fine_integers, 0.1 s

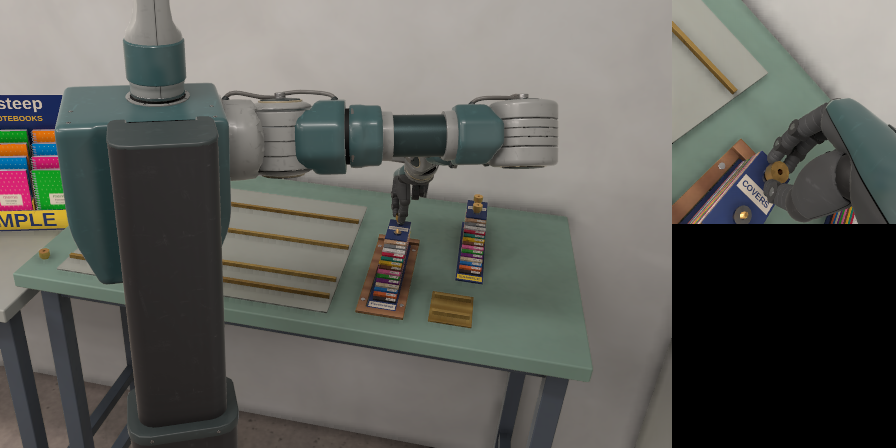R 375 -488 83, 1 1 -100, 98 -20 0, 12, tips 16 31 124, 24 59 126, 6 59 125, -10 43 56, -22 42 51. Base. Camera -854 7 768, 84 -24 -48, -25 -97 4
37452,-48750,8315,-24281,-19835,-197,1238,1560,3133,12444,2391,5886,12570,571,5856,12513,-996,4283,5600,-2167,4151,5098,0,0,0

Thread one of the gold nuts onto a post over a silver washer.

37430,-48796,8310,-24849,-19145,-102,43,1649,4334,12123,2272,5298,12377,557,5304,12266,-1008,4310,5579,-2124,4132,5142,8,17,-4
